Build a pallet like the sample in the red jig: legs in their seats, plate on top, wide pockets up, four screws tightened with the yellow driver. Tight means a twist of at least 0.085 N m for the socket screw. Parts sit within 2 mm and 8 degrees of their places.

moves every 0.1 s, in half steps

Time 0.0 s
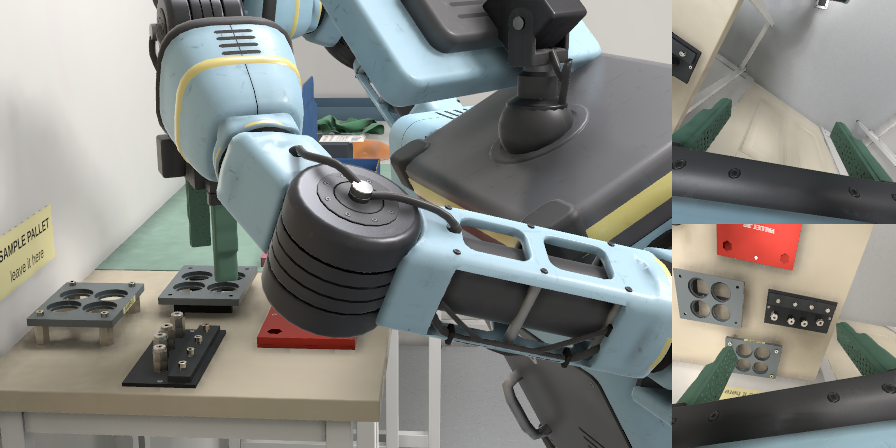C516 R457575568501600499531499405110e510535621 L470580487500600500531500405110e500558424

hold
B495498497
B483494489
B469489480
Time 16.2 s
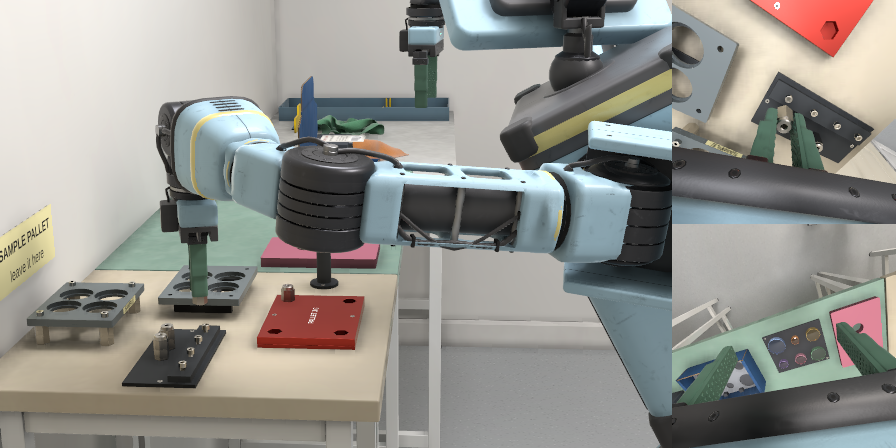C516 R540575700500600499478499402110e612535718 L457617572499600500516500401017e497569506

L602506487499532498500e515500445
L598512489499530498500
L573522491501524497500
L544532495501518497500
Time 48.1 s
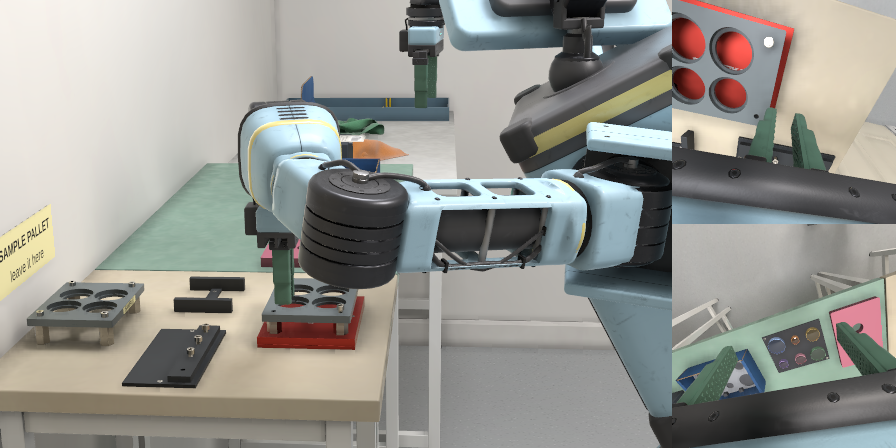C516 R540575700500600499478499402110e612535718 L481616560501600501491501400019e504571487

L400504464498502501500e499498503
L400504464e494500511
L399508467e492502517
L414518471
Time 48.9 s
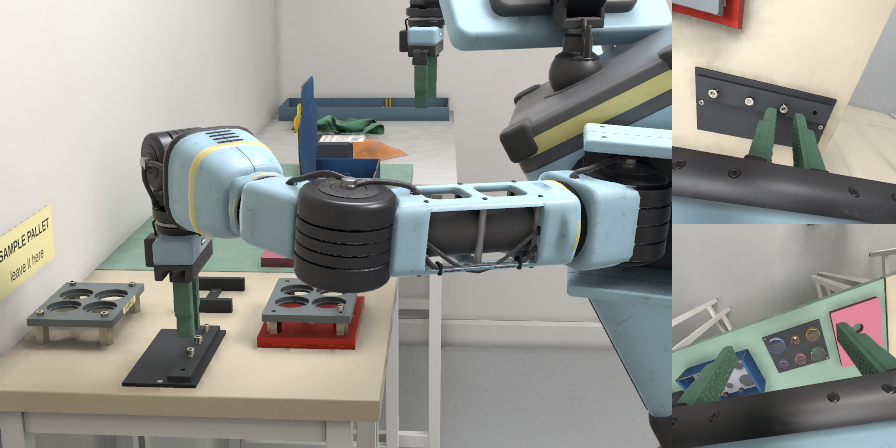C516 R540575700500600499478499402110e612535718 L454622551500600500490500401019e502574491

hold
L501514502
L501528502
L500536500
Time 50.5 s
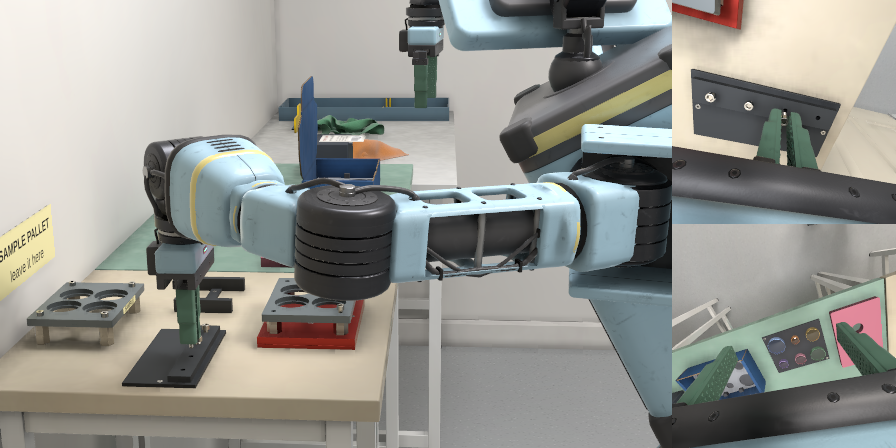C516 R540575700500600499478499402110e612535718 L454625551500600500490500400009e502575491

L526422519
L550446539
L574480557
L584498563
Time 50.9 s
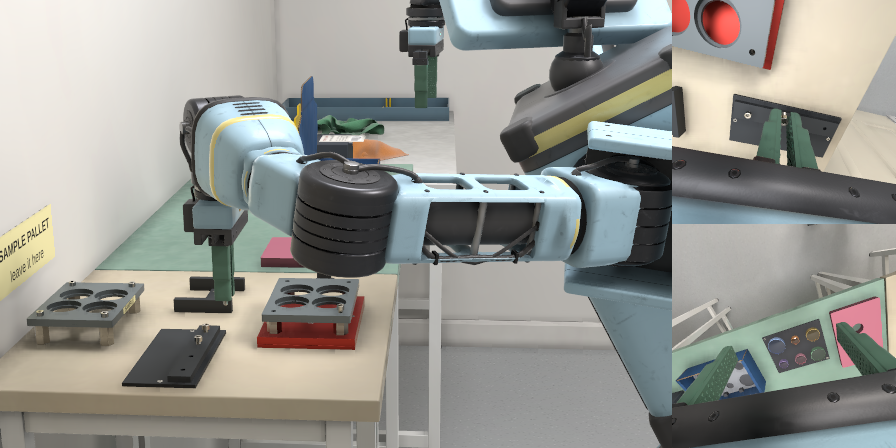C516 R540575700500600499478499402110e612535718 L467614561500600500490500400009e501570492

L583502561
L565508547e493498519
L543514531e495500513
L521516517e498500505
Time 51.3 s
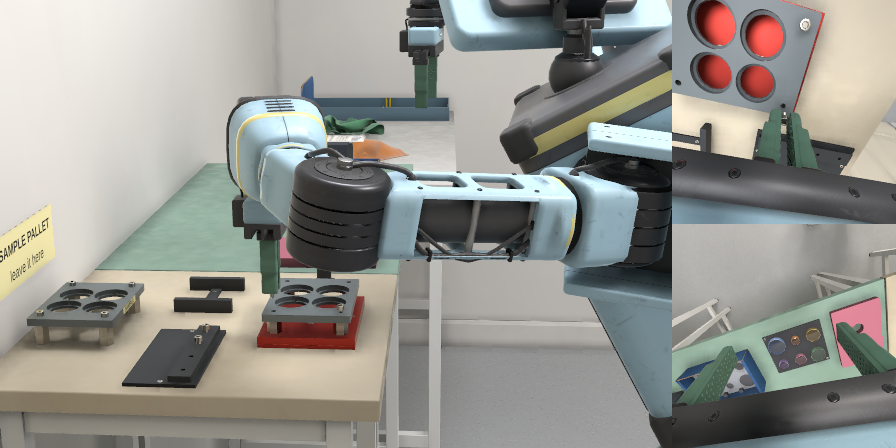C516 R540575700500600499478499402110e612535718 L479615569500600500491500400009e500570496

L505514506e499502503
L498508501
L499504498
hold
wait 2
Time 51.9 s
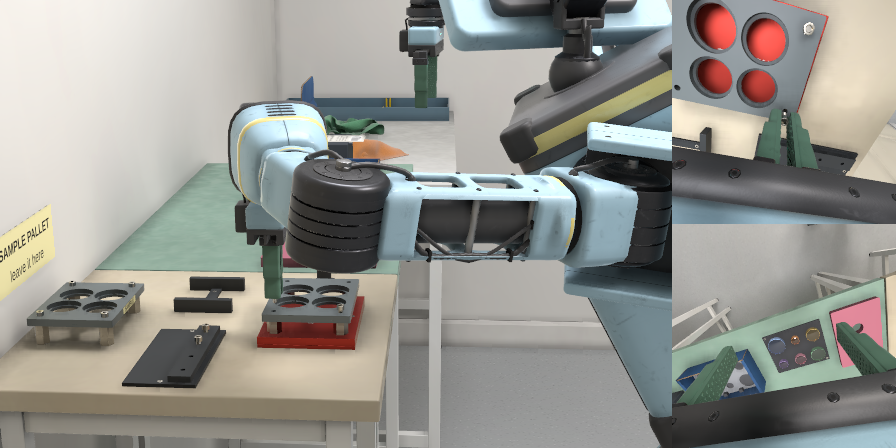C516 R540575700500600499478499402110e612535718 L480617570500600500490500400009e500570496

L497506499
L497510497
L498512496
L499510498
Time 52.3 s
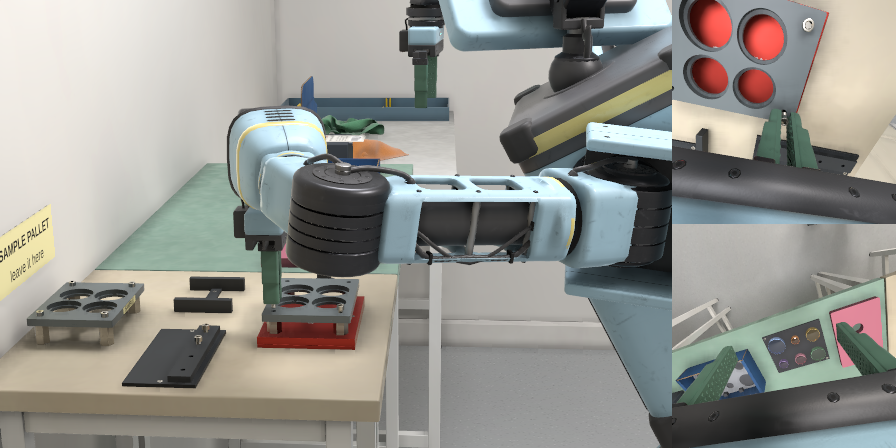C516 R540575700500600499478499402110e612535718 L479619570500600500490500400009e500571496

L500510500
L500512500
L500512500
L500510500
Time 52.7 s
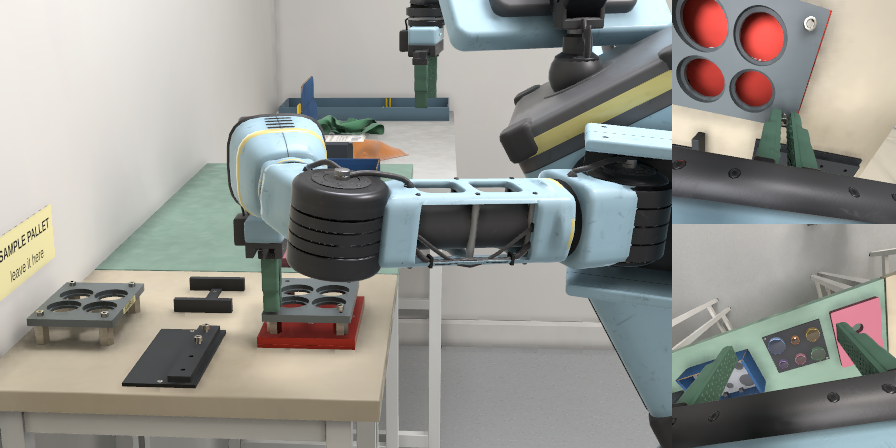C516 R540575700500600499478499402110e612535718 L479622570500600500490500400009e500572496

L500506500
hold
hold
L500502500500500500510
hold
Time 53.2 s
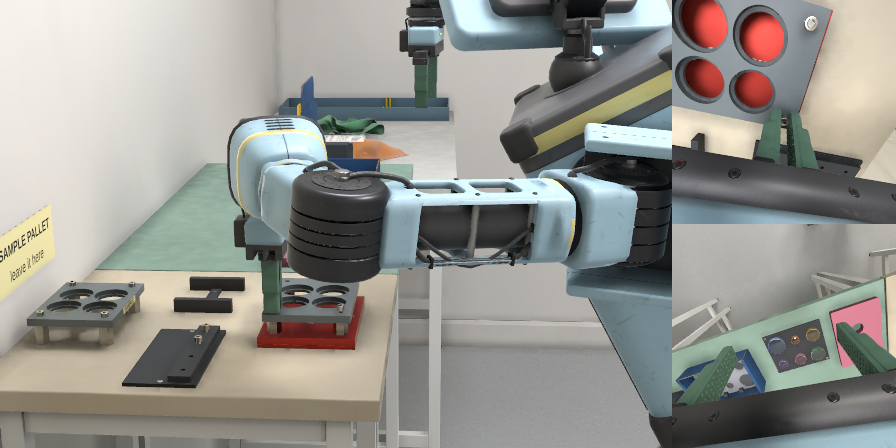C516 R540575700500600499478499402110e612535718 L479622570500600500490500400015e500573496

hold
hold
L497488499
L492470497
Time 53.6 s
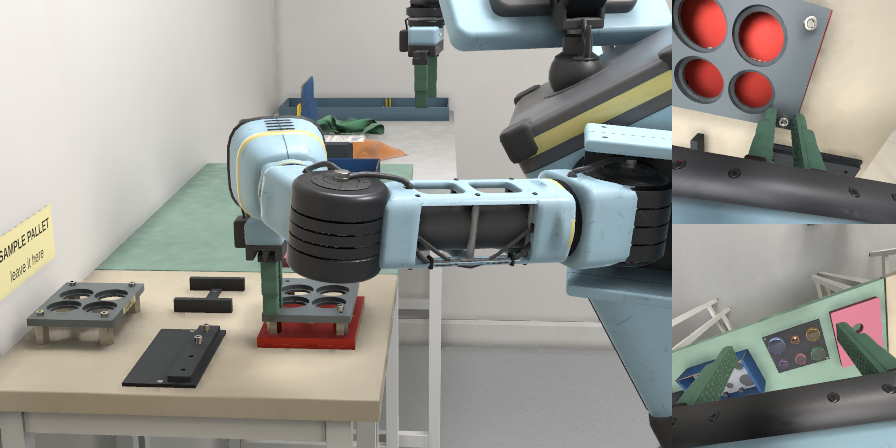C516 R540575700500600499478499402110e612535718 L479622570500600500490500400019e500572496

L472464491
L438474480
L412492470
L404506467
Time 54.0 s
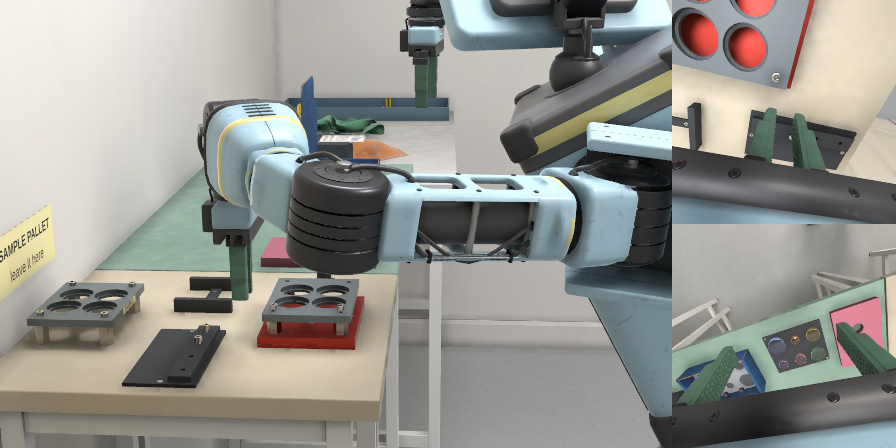C516 R540575700500600499478499402110e612535718 L467616566500600500490500400019e500571497

L421520472500500500500e496506511
L452534482500500500500e498510505
L479532492
L493516499
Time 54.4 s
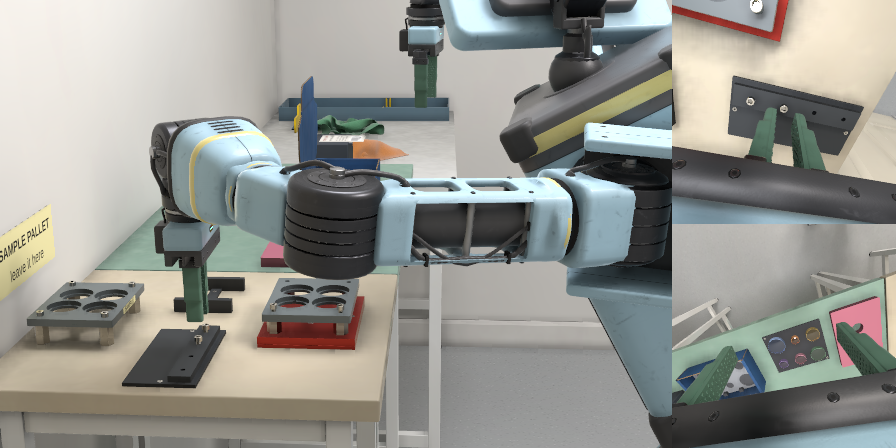C516 R540575700500600499478499402110e612535718 L455622561501600500490500400019e499573498

hold
hold
hold
L500514500
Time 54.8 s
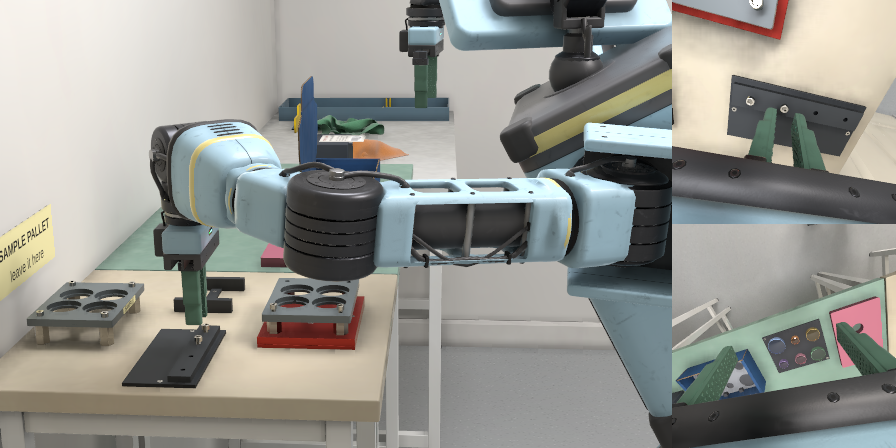C516 R540575700500600499478499402110e612535718 L455622562501600500490500400019e499573498

L500530500
L500536500
L500532500
L500520500
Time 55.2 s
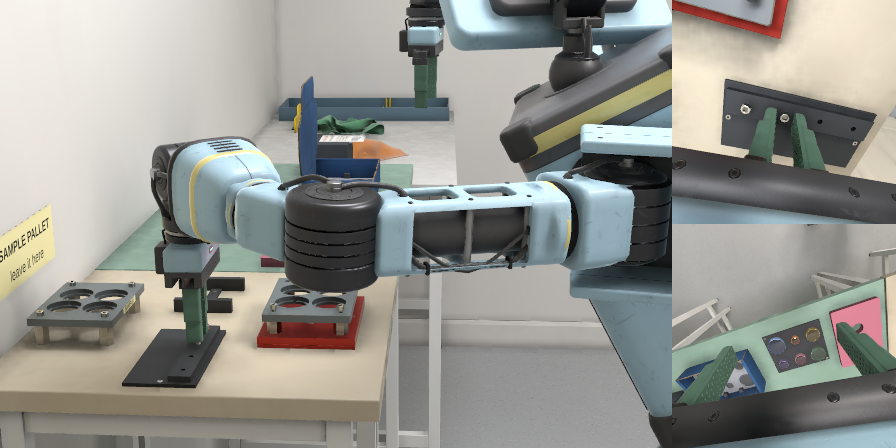C516 R540575700500600499478499402110e612535718 L455629562501600500490500400019e499577498

hold
L500500500
L500500500500500500482
hold
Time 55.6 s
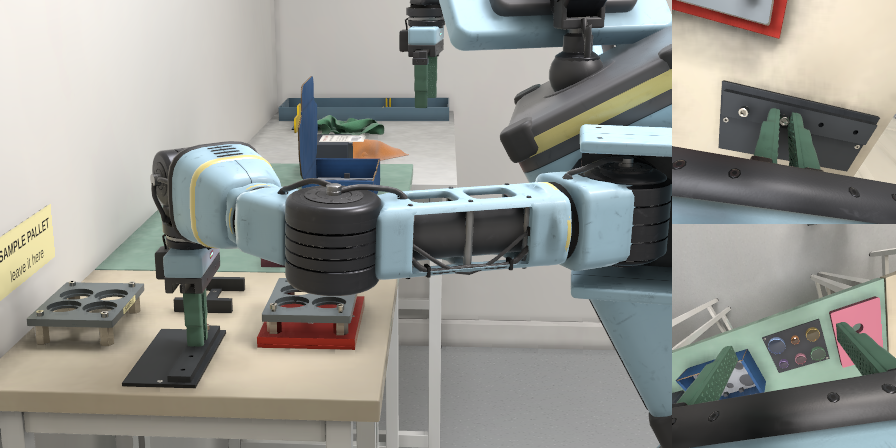C516 R540575700500600499478499402110e612535718 L455630562501600500490500400009e499577498

hold
hold
L500496500
L500480500
L503458501
